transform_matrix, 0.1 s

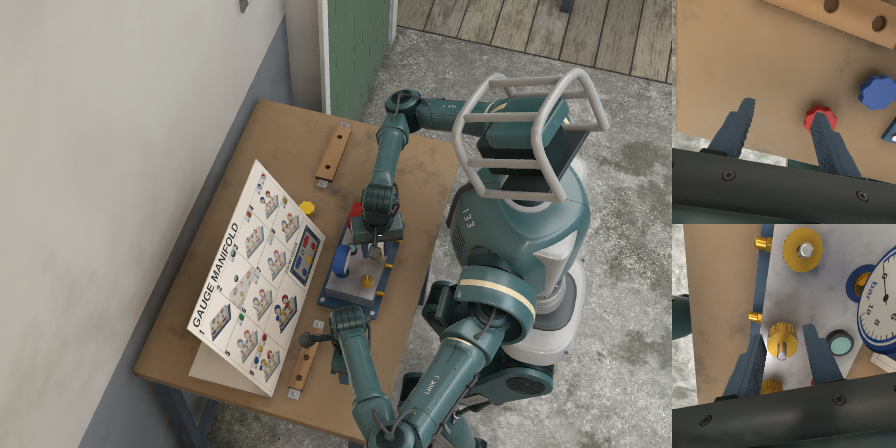R 314 2 74, 0 1 -100, 91 41 0, 37. L 295 285 62, 0 0 -100, 8 -100 0, 56. Base. Camera 80 984 1784, 17 -51 -85, -95 -30 -1
right matrix: -0.407 0.914 -0.001 0.314 0.914 0.407 0.009 0.002 0.009 0.003 -1.000 0.074; gripper: 0.037
left matrix: 0.997 0.080 0.002 0.295 0.080 -0.997 0.001 0.285 0.002 -0.001 -1.000 0.062; gripper: 0.056
base: 0.000 0.000 0.000

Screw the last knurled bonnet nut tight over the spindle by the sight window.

right matrix: -0.662 0.749 -0.003 0.314 0.749 0.662 0.009 0.002 0.009 0.003 -1.000 0.074; gripper: 0.036
